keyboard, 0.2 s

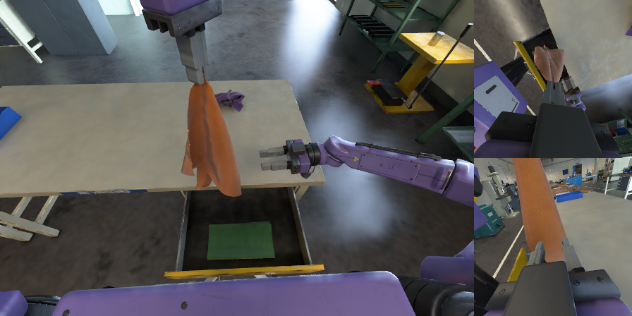R 84 454 318, -99 15 -4, -4 1 100, 36. L -66 164 291, 0 100 0, 54 0 84, 2. Base. Head -3 54. Camera 1475, 0 81 58, 100 0 0

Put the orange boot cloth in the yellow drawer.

R> s1 L> x2
